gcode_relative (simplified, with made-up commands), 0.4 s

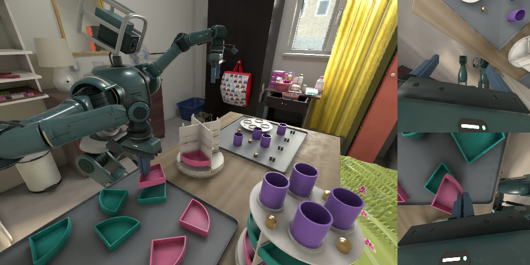R 282 -366 865, -1 -1 -100, -97 25 1, 3. L 460 170 1067, 0 0 -100, -12 -99 0, 110. Base. Camera 515 -791 1240, -13 88 -46, 99 15 2

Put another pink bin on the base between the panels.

T1 G91 G1 X8.8 Y92.7 Z3.8 A-0.1 B-0.1 C-8.1 S0.4
